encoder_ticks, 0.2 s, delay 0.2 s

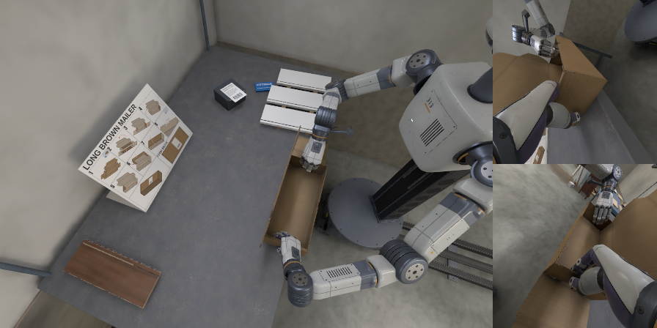R joints 40 27 -49 114 54 -79 -3, 463 -11 54, 0 0 -100, 42 91 0, 0, tips 15 38 123, 22 49 125, 4 52 125, -13 47 122, -28 49 110. L joints 51 32 -24 47 91 -96 -131, 644 291 27, 41 -35 -84, 50 86 -12, 7, tips 14 -41 124, 21 -63 124, 4 -63 125, -12 -63 121, -28 -63 109. Torso joints 650. Base. Camera 779 490 982, -4 -50 -86, -100 9 0
2504,2352,1495,3344,2663,1155,2013,0,15,38,123,22,49,125,4,52,125,-13,47,122,-28,49,110,2634,2410,1776,2582,3088,960,560,7,14,-41,124,21,-63,124,4,-63,125,-12,-63,121,-28,-63,109,650,0,0,2048

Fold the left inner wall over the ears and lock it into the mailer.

2504,2351,1494,3344,2662,1155,2013,10,15,30,124,22,61,127,4,60,125,-13,58,122,-28,57,110,2633,2410,1777,2582,3089,960,559,0,13,-47,122,21,-63,125,4,-62,124,-12,-62,121,-28,-62,109,650,0,0,2048
